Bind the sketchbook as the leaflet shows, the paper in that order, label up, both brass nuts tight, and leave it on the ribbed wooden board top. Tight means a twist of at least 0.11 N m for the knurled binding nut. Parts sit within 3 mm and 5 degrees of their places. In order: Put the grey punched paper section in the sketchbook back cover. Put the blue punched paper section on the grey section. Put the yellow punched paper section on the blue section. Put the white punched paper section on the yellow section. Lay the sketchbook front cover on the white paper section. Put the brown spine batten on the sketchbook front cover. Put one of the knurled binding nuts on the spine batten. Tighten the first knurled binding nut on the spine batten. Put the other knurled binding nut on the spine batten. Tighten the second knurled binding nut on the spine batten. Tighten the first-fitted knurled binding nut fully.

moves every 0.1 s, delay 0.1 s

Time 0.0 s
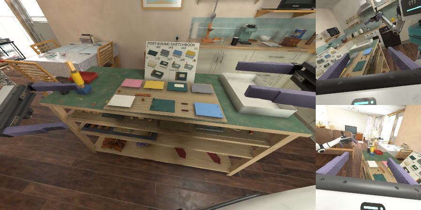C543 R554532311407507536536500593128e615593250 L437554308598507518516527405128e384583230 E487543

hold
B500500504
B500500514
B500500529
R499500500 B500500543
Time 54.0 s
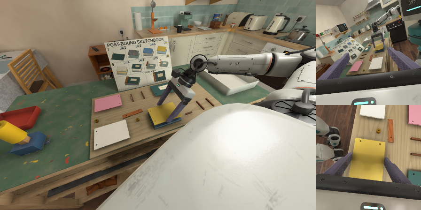C546 R508603335452585481462500593105e608534317 L404553262574507567563527428128e401581168 E455546

R500503500
R500503500
hold
hold
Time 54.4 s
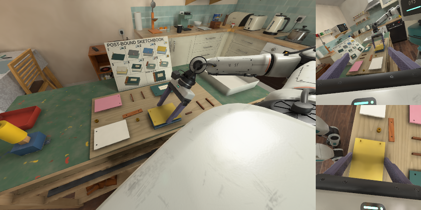C546 R508604334452585480462500593105e608534318 L404553262574507567563527428128e401581168 E455546

hold
R500503500
R501506500
R501507500
R500506500500500500512
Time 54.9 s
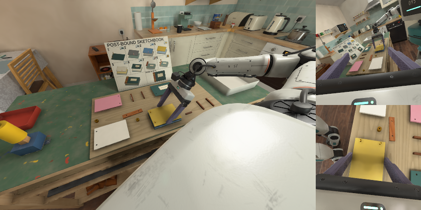C546 R508606334452585480462500593105e608534318 L404553262574507567563527428128e401581168 E455546

hold
R500501500
hold
hold
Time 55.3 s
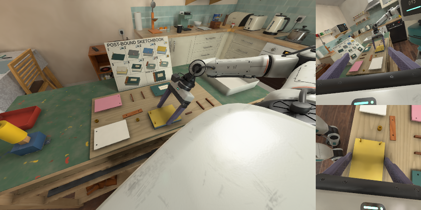C546 R508607334452585480462500593117e608534318 L404553262574507567563527428128e401581168 E455546

hold
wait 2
R500488500
R498477499
R489477496
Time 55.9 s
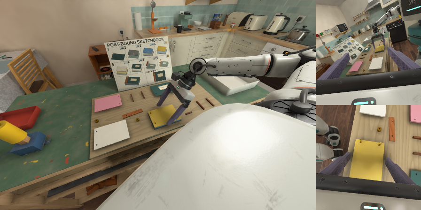C546 R508604334451585481462500593117e608534318 L404553262574507567563527428128e401582168 E455546

R479483491500500499500
R466491486
R457498482
R453502479500500499500
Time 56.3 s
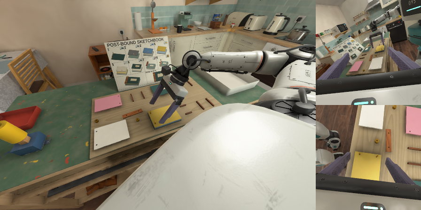C546 R497598330453586481462500593117e603535323 L404553262574507567563527428128e401581168 E455546

R452502479
R452502480
R453502480501500500500e450509525
R453502480
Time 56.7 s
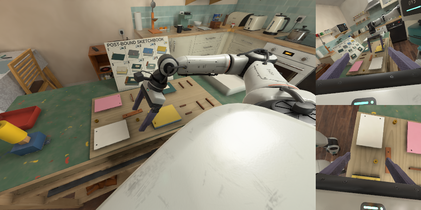C546 R475599320454587481462500593117e584542337 L404553262574507567563527428128e401581168 E455546

R453502480
R455502481500500500500
R459502482
R468501486500500500500
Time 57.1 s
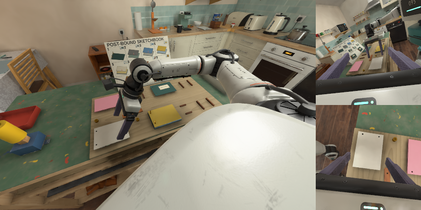C546 R455599312455587481462500593117e561545344 L404552262574507567563527428128e401581168 E455546

R478501491
R489500495
hold
R500500500
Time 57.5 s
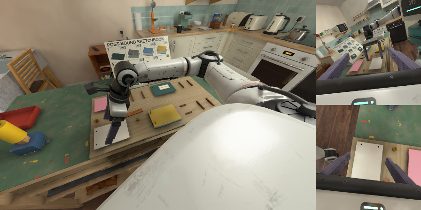C546 R447600308455587481462500593117e548546345 L404552262574507567563527428128e401581168 E455546

hold
R500501500
R500505500
R500511501
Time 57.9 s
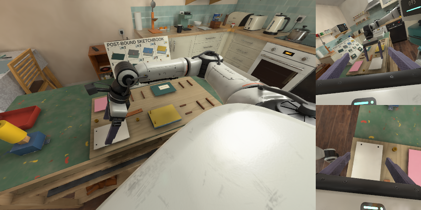C546 R447600308455587481462500593117e549546345 L404552262574507567563527428128e401581168 E455546

R500513501
R500514500
R499513501
R499511501
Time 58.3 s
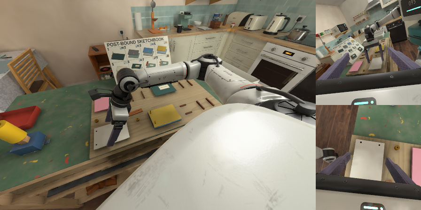C546 R447606308455587481462500593117e549549345 L404552262574507567563527428128e401581168 E455546

R500507500
R500502500501500500500
hold
R500499500500500500460
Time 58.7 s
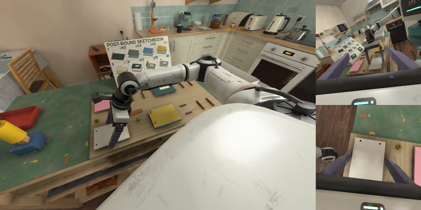C546 R447608308455587482462499592117e549550345 L404552262574507567563527428128e401581168 E455546

R500500500500500500460
R500500500500500500460
R500500500500500500460
R500500500500500500490
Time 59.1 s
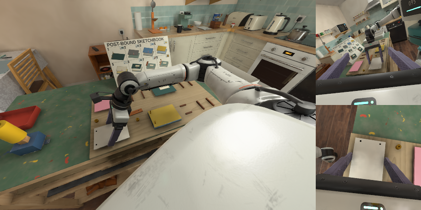C546 R447608308455587482462500592105e549550345 L404552262574507567563527428128e401581168 E455546

R500500500500500500490
R500500500500500500490
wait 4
R500487500
R502476501
R513474506
R526478511e528484500
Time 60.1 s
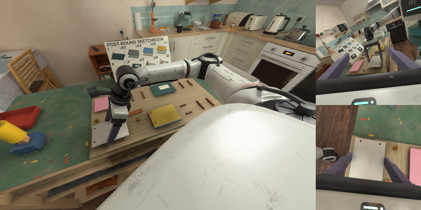C546 R448602309455587482462500593105e549548345 L404552262574507567563527428128e401581168 E455546

R538488516
R546497519
R550502520
R551502521
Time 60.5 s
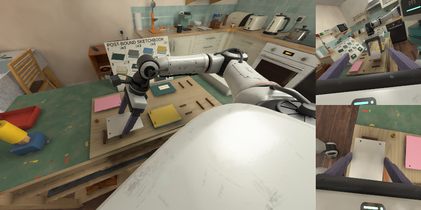C546 R465598316454587482462499593105e567543343 L404553262574507567563527428128e401581168 E455546

R550502521
R550502521
R550501522
R550501521
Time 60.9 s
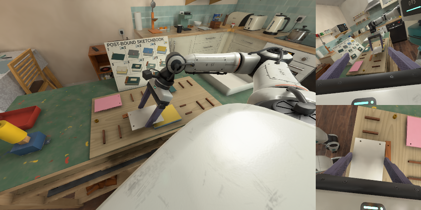C546 R488598326454587482462499593105e591540333 L404552262574507567563527428128e401581168 E455546

R549502520500501499500
R546502519
R536501515
R524501510
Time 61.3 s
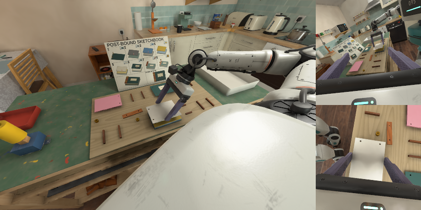C546 R508599335454587482463499593105e607533319 L404552262574507567563527428128e401581168 E455546

R512501506
hold
hold
hold
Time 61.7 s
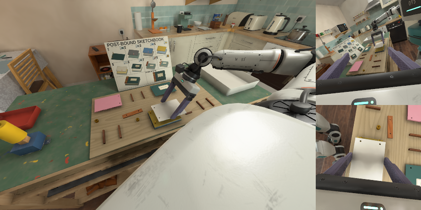C546 R513599337455587482463500593105e610532315 L404553262574507567563527428128e401581168 E455546

hold
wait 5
R495500498
R490500496499499500500
R489501495
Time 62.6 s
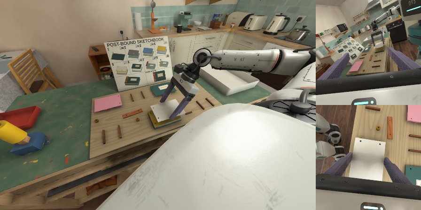C546 R511599336455587482463500593105e610532316 L404552262574507567563527428128e401581168 E455546

R490501496
R494502497
R498504499
R501505500
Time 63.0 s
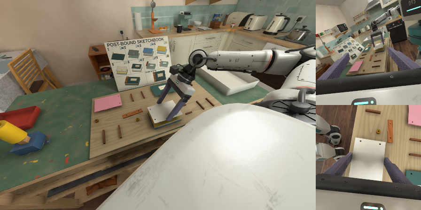C546 R508600334455587481462500592105e607533319 L404553262574507567563527428128e401581168 E455546

R501505500
R500505500
R500505500
R500504500
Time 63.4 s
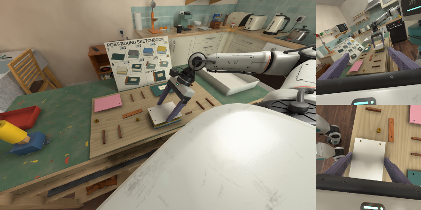C546 R508602334455587481462500592105e607533319 L404553262574507567563527428128e401581168 E455546

R500504500
R500504500
R500503500
hold
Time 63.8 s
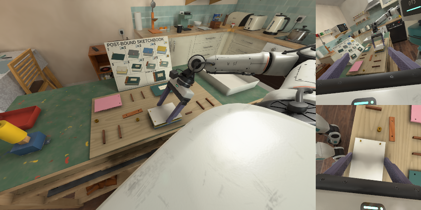C546 R508604335455587481462500592105e607533319 L404553262574507567563527428128e401581168 E455546

hold
hold
R500504500
R500507500500500500512
R500505500
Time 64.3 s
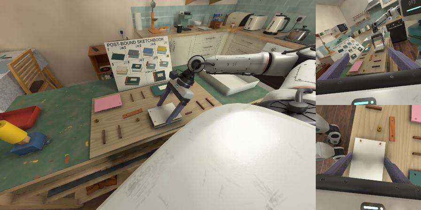C546 R508605335455587481462500592105e607533319 L404553262574507567563527428128e401581168 E455546

hold
hold
hold
hold
R500488501
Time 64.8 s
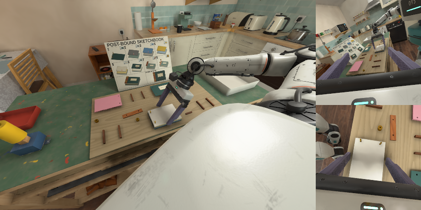C546 R508606334455587481462500592117e607533319 L404553262574507567563527428128e401581168 E455546

R500478504
R500480515
R500487528500500501500
R500495541
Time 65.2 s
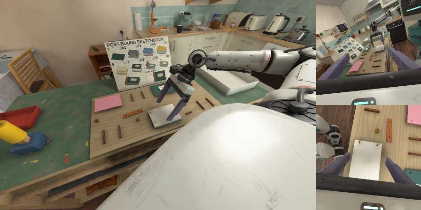C546 R508599338455587481462500593117e606533320 L404552262574507567563527428128e401581168 E455546

R500501549500500501503
R500503552
R501503553
R500503553500500500500
